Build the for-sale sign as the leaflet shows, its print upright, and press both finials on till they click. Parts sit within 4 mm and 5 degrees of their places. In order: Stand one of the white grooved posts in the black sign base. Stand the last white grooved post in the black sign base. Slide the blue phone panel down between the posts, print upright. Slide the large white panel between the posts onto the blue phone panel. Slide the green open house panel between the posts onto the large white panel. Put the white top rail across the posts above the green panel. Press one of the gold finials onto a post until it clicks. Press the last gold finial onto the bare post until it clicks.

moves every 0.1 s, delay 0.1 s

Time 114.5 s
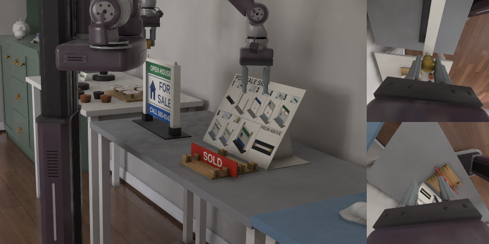C513 R557580678500600500400500502051e501482688 L464568888499600498410499456033e456462839

L499504499
L499502499
hold
hold
hold
L498503498
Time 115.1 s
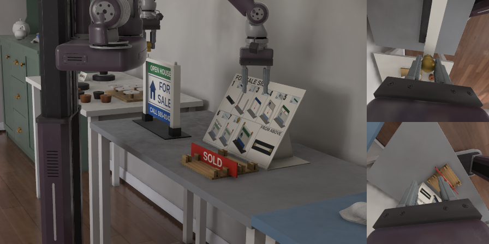C513 R557580678500600500400500502051e501482688 L464570889499600499410499456033e457463840

L498507498
L498510498
L499510499
L499509499
L499507499
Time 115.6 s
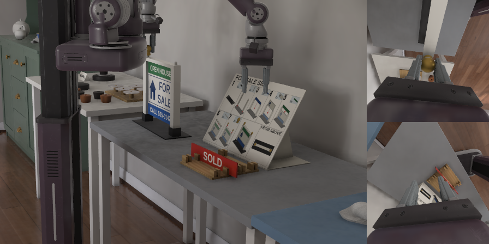C513 R557580678500600500400500502051e501482688 L464574888499600499410499456033e457465842

hold
hold
L499502499
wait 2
L499506499
L499511499
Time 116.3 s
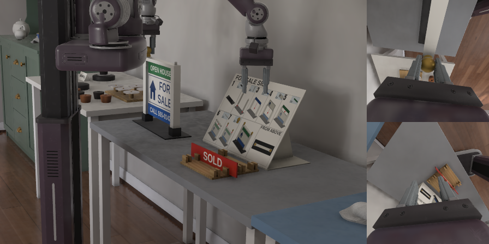C513 R557580678500600500400500502051e501482688 L464575888500600499410499456033e457466843

hold
L499511498
hold
hold
L499504498
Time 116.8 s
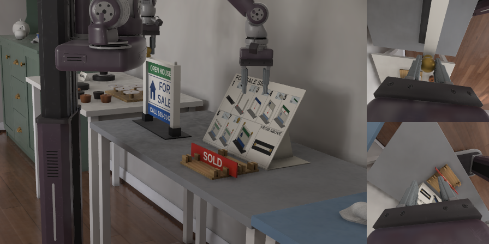C513 R557580678500600500400500502051e501482688 L464576888500600500410500456033e457467843

L499499498
L499497499
hold
L498499498
L498501498
